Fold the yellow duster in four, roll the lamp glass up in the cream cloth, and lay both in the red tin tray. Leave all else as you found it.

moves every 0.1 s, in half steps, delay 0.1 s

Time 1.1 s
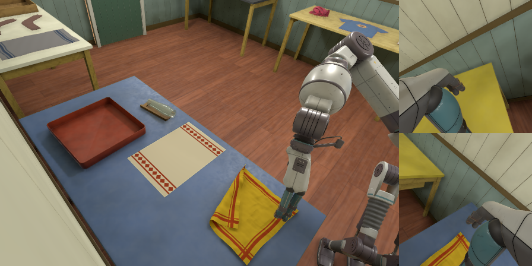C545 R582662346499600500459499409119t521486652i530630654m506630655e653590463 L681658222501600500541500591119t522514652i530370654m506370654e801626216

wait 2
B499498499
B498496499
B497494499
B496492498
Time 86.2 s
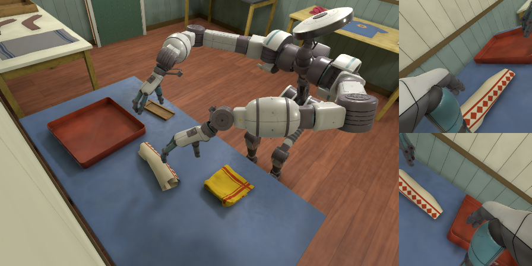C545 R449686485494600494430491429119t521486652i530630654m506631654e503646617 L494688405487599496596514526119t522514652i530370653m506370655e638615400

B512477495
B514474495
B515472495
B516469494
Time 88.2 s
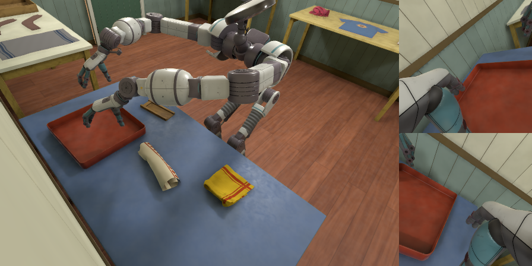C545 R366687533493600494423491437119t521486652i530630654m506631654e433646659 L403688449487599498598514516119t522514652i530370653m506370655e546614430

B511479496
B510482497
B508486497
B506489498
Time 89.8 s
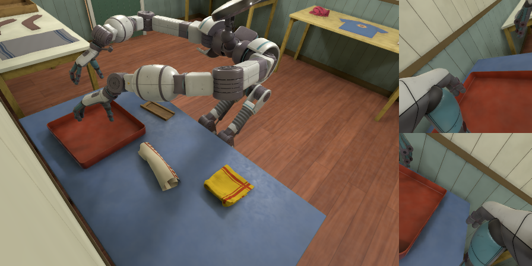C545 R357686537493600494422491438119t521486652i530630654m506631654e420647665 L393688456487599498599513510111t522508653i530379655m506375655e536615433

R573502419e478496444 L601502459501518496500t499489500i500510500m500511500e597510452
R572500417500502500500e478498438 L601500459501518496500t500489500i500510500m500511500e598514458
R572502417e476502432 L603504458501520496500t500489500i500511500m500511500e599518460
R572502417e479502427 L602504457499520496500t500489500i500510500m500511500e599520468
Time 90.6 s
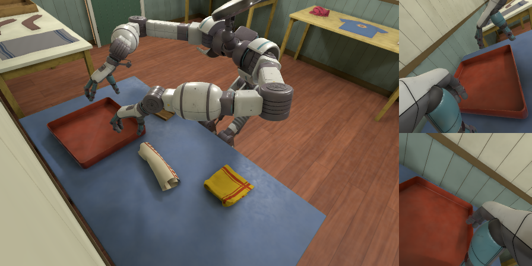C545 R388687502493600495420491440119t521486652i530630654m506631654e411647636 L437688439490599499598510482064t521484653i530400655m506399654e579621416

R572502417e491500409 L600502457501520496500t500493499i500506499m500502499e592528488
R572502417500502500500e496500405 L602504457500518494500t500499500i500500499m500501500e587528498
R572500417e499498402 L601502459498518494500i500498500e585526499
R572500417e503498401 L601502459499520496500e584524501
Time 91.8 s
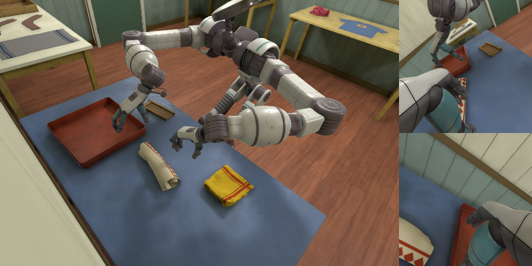C545 R436688448493600495419491443119t521486652i530630654m506631654e417646572 L503690413496600500582504443060t521482653i530402655m506402654e633636419

R572500417e548498405 L600504457501518496500e551512519
R573500419500502500500e552496411 L590510460499516496500e545510518
R573502419e556498411 L578520461499514496500
R569502422e558498417 L561530464
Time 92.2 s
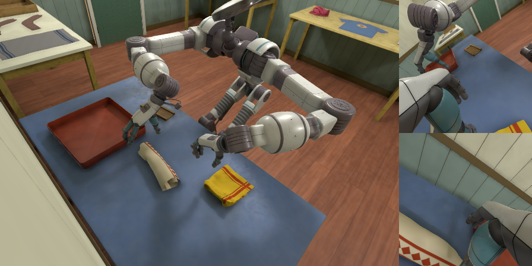C545 R452688430493600496418492443119t521486652i530630654m506631654e428645551 L525691404498600500574502432060t521482653i530402655m506402654e645639424

R563504428e556498426 L543538469501504496500
R547500445e545498446 L524532476
R529500465498502501500e530500467 L515522485
R513498486 L507510494
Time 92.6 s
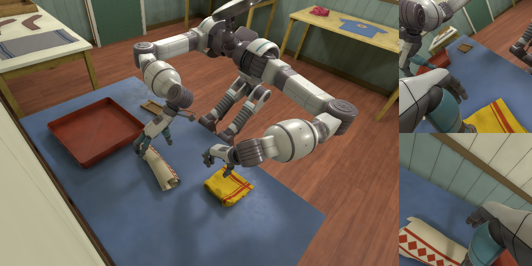C545 R466689415493600496418492444119t521486652i530630654m506631654e440645535 L535698397499600501571501429060t521482653i530402655m506402654e649641426

R503500497498500501500
hold
hold
R501508498 L498508499500498500500
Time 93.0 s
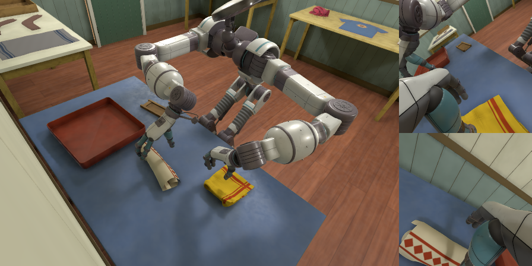C545 R468689413493600495417491444119t521486652i530630654m506631654e442645533 L536699397500600501571501429060t521482653i530402655m506402654e649641426

R506516492 L496518499
R508528485500498500500 L493532498500496500500
R511538480 L489542497
R511546480500498500500 L489548499500496500500
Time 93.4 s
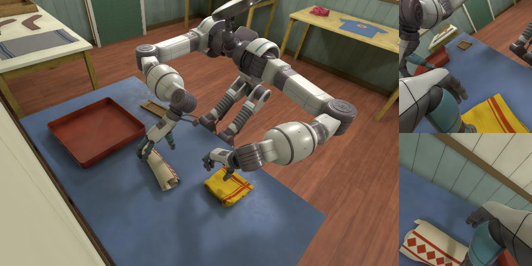C545 R469692411493600495418491444119t521486652i530630654m506631654e443647532 L535703396500600501572501430060t521482653i530402655m506402654e649642426

R508546485500498500500e510516491 L491546498498496501500
R506542492 L494538500498496501500
R503538497 L496526501
R500536500 L498516501
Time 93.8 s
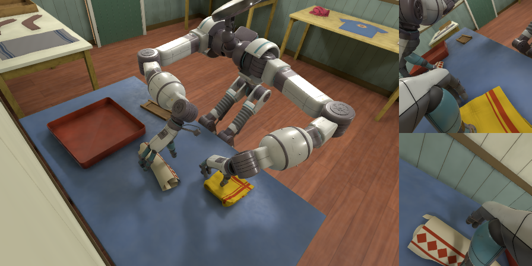C545 R471702407493600495418491443119t521486652i530630654m506631654e445651530 L533713396500600500574500433060t521482653i530402655m506402654e647643425

R498532501 L500510500
R500524500 L500506500
R499518498
R499508498
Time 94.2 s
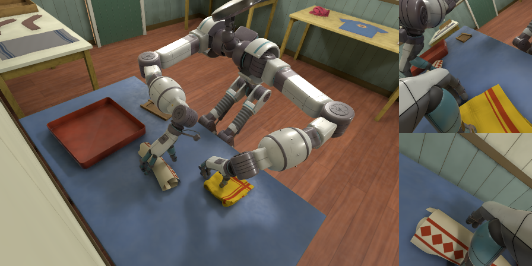C545 R471709408493600495418491443119t521486652i530630654m506631654e446656530 L533714396500600500574500433060t521482653i530402655m506402654e647644425

hold
hold
L500506500502500501500
hold
Rt500501500i500498500m500498500 Lt500498500i500502500m500502500
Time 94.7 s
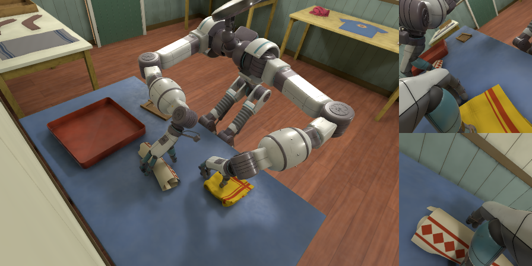C545 R471710408493600495418491443119t521486652i530630654m506631654e446656530 L533714396500600500574500433060t521483653i530402655m506402654e647644425

R499500498t500504501i500495501m500495500 L499504498500500500500t500495500i500505500m500505500
R501500498t500504501i500495501m500495500 L499504498498500499500
Rt500506501i500493500m500495500 L498502499t500495500i500505500m500505500
Rt500507500i500494500m500495500 Li500505500m500505500
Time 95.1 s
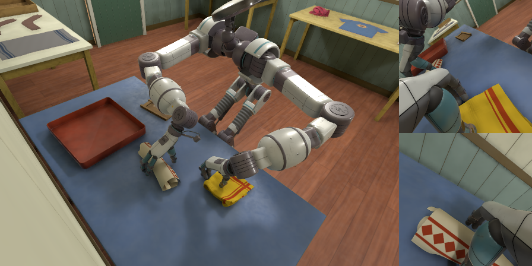C545 R471709407493600495418491443115t521490653i530625655m506626654e446656530 L533714396501600498574498433054t521480653i530406655m506406654e647644425

Rt500506500i500495500m500495500 Lt500496500i500505500m500505500
Rt500505500i500495500m500495500 Lt500496500i500505500m500505500
Rt500506500i500494500m500495500 Lt500495500i500505500m500505500
Rt500506500i500495500m500495500 Lt500495500i500505500m500505500
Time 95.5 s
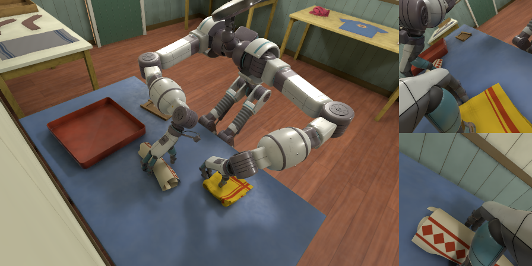C545 R471709407493600495418491443100t522498653i530616655m506620654e446656529 L532714396501600498574498433045t521477653i530412655m506412654e647644424

Rt500506500i500494500m500495500 Lt500495500i500505500m500505500
Rt500506500i500494500m500495500 Lt500494500i500505500m500505500
Rt500506500i500495500m500495500 Lt500494500i500505500m500505500
Rt500505500i500494500m500495500 Lt500493500i500505500m500505500
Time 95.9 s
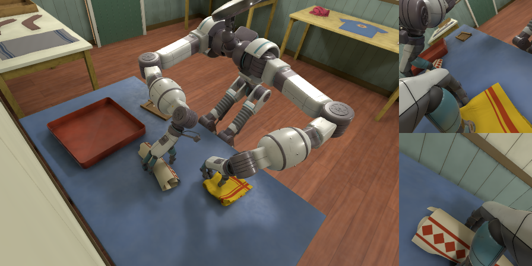C545 R471709407493600495418491443087t522504653i530610654m506614654e446656529 L532714396501600498574498433036t521474654i530417655m506418654e647644424

Rt500505500i500495500m500495500 L500504500t500493500i500505500m500505500
Rt500505500i500495500m500495500 Lt500492500i500505500m500505500
Rt500505500i500495500m500495500 Lt500497499i500506500m500505500
Rt500504500i500495500m500495500 Li500506500m500506500
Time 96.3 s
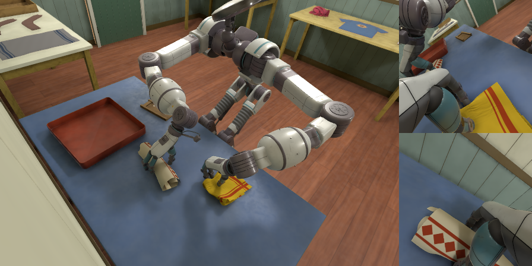C545 R471709407493600495418491443073t522512653i530603654m506607654e446656529 L532714396501600498574498433025t521469654i530423655m506424655e647644424

Rt500504500i500495500m500495500 Li500507499m500506499
Rt500504500i500495500m500495500 Li500507499m500506499
Rt500504500i500495500m500495500 Li500507500m500506500
Rt500504500i500495500m500495500 Li500506500m500505500
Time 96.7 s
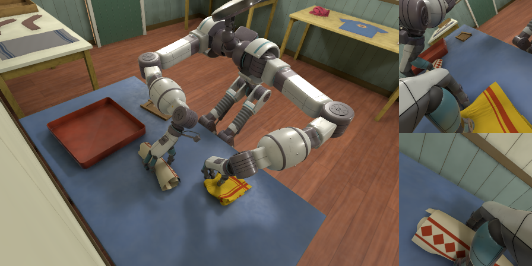C545 R471709407493600495418491443063t522516653i530598655m506602654e446656530 L532714396501600498574498433020t521470653i530429655m506429655e647644424

Rt500504500i500495500m500495500 Li500507500m500506500
Rt500504500i500495500m500495500 Li500508499m500507499
Ri500495500m500495500 Lm500507499
Rt500501500i500499500m500495500 Lt501490499i500507498m500503498
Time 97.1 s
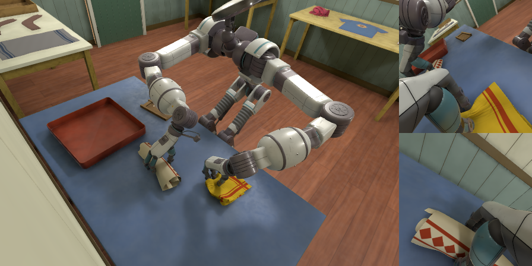C545 R471709407493600495418491443057t521517653i530595655m506596654e446656529 L532714396501600498574498433015t521470653i530435656m506435656e647644424

Rm500495500 Lt502483497i499508497m500504497
R499502498t500501500m500495500 Lt502478496i499510496m500505497
Rm500494500
Rm500494500 Lt502482496i500510496m501506498
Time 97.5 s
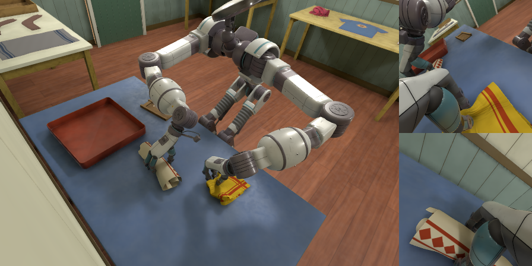C545 R471710407493600495418491443057t521516653i530594655m506593655e446656529 L532714396501600498574498433004t521463653i529440654m506438654e647644424

Rt500502500m500493499 Lt502482495m501506498
Rt500506500i500496500m500497499 Lm501507498
Rt501513499i500492499m500496498
R500498500t501520498i500489498m500494498 Lt501481495m500506497
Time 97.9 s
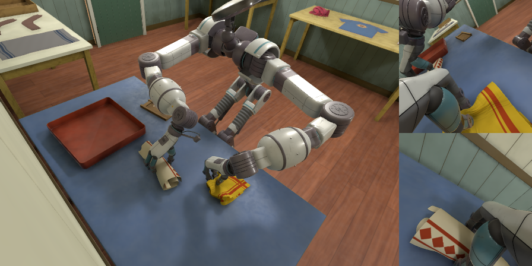C545 R471710407493600495418491443056t521515653i530593655m506591655e446656529 L532714396501600498574498433003t522463653i530441654m506439655e647644424

R500492500t501521498i500489498m500493498 L502504501
R500482500 L502502501
R500470500i500489498e498478501 L502500501
R500460500t501521497i500488498m500492498e498474501 L501498502
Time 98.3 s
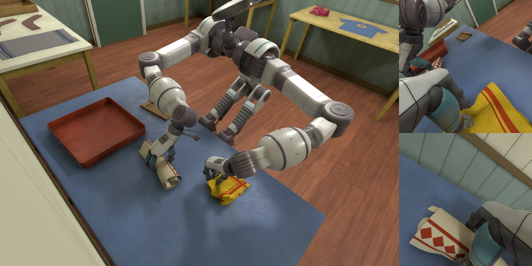C545 R471708407493600495418491443056t521515654i530593655m506591655e446656529 L532714396501600498574498433002t522463653i530441654m506440654e647644425

R498454501e498476501 L502492501
R498456501e498478501 L504484499
R498456501e498474501 L505472496
R500462500 L507462494
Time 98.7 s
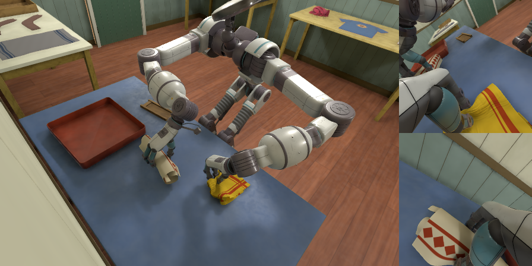C545 R471698407493600495418491443056t521515653i530593655m506591655e446650529 L533711396501600499574498433001t522462653i530441654m506440654e647643425

R501474502 L507454494
R500484500 L507452494
R500492500 L507454494
L507462494
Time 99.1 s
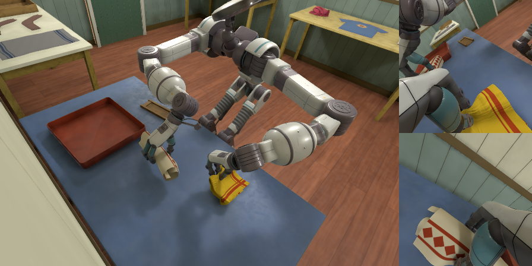C545 R471693407493600495418491443056t521515653i530593655m505591655e445647529 L534702394501600498574499433001t522462653i530441654m506440654e649642425

L505474495
L503484497
hold
hold
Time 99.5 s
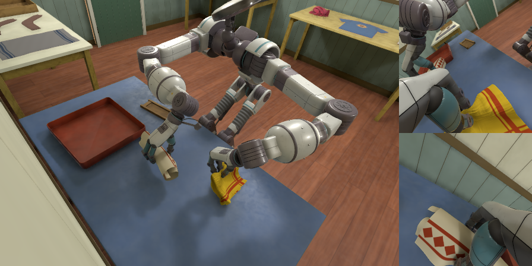C545 R471693407493600495418491443056t521515653i530593655m505591655e445647529 L535696393501600499574499433001t522462653i530441654m506440654e649641426

hold
hold
R500490500 L500488500
R498480501e500498500 L500472500e498488499
R488468503e493482506 L500452500
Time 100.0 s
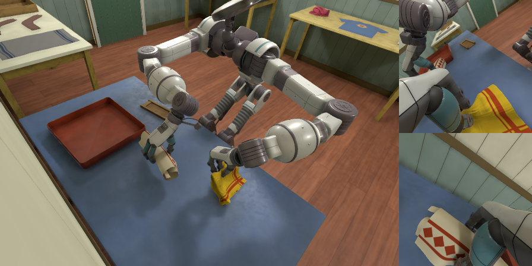C545 R471691407493600495418491443056t521515653i530593655m505591655e445647529 L535695393501600499574499433001t522462653i530441654m506440654e649641426

R474466510500498500500e483474515 L501436502
R449470517498496501500e469482532 L497432505
R427482523498496501500e461494544 L487434506
R410492528498494501500e455500552 L470448513
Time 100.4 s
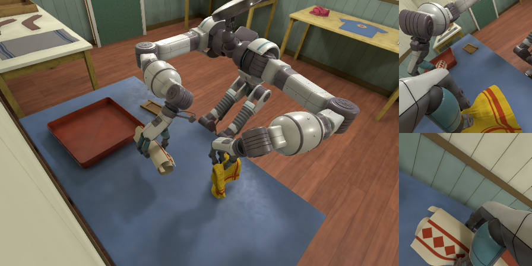C545 R463685410492600494420490441056t522515653i530592655m505591655e442643533 L535681394500600498574499433001t522462653i530441654m506440654e649639426

R405498531499494502500e452502559 L457466518499500498500
R401498532499494502500e454502559 L448482523
R402498530498494501500e458504558 L443486525499500498500
R402496530498494501500e462504557 L439488528
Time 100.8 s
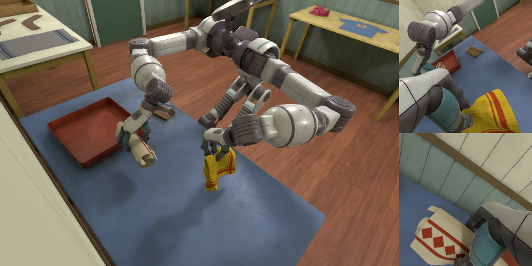C545 R444685415491599493422489438056t522515653i530592655m505591655e432643545 L527675397501600498574498433001t522462653i530441654m506440654e642635423

R402496530498494501500e466502555 L437488528
R403496532499494502500e469502552 L439490528499500498500
R403496532499494502500e471504552 L441490527
R402496530498494501500e474504549 L441490525498500501500
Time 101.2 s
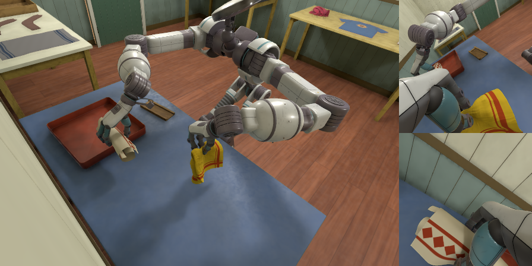C545 R420684423490599492425487435056t522515653i530592655m505591655e424644557 L512672404503600498574496433001t522462653i530441654m506440654e632632419

R402496530498494501500e478504546 L441488525
R402496530497494503500e480504545 L439488528
R403498532497494503500e481504543 L439490528500500500500
R403498532e485504535 L441490527498500499500
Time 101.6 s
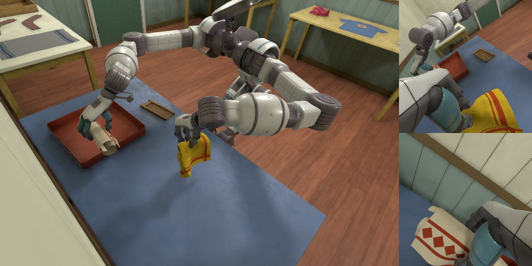C545 R399683429490599490429485431056t522515653i530592655m505591655e419645567 L499670409503600497574495433001t522462653i530441654m506440654e622629417

R402496530498494501500e488504530 L441488527
R404496529499494502500e490502530 L441488527
R409500530497494503500e490508524 L441490527500500500500
R424510526e493512519 L441490527
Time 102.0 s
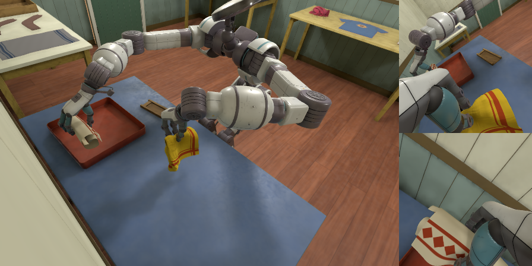C545 R377683435489599489432484429056t522515653i530592655m505591655e416645574 L486668415504600496574494433001t522462653i530441654m506440654e610625415

R443522520498496501500e495512518 L439488526498500499500
R470540513 L439490528
R490552509 L439490528e440482502
R504556505 L441490527e441480504
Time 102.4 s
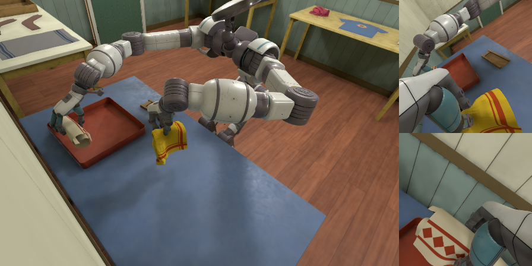C545 R367690439489599487434483427056t521515653i530592655m505591655e415649577 L472665421506600495574492433001t522462653i530441654m506440654e597622415

R509552508 L441488527e443484506
R512546513 L441490527498500501500e441490506
R515538517 L441488527498500499500e438484509
R515532517 L441488527e439484511
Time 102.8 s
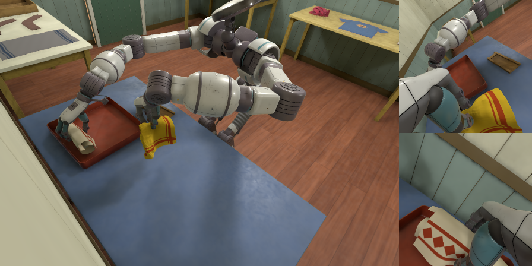C545 R369701441489599487434483427056t522515653i530592655m505591655e415655580 L459663426506600494574492433001t522462653i530441654m506440654e585619416

R515532517 L439488528e439484513
R514528513500500500500 L441490527498500501500
R511518509 L441490525
R507510509 L443492525
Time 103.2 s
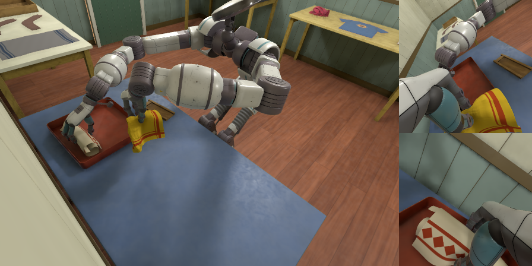C545 R372707444488598487434483427056t522515653i530592655m505591655e414658584 L446661432507600493574490433001t522462653i530441654m506440654e571615419

R504506505 L449490525499500498500
L462490519e459488516
R502502501 L474494511e474488511
L488498503499500502500
